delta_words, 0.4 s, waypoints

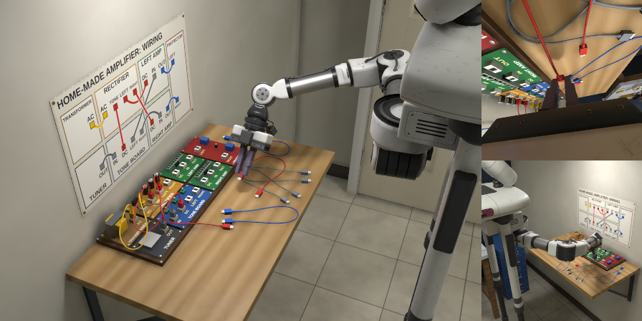R -20 887 1156, -30 81 -51, 86 0 -51, 13. Base. Camera 959, -2 59 81, 100 3 0

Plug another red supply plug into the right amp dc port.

R left 44 up 28 tipaway 24 ccw 1 tipright 14 close 13
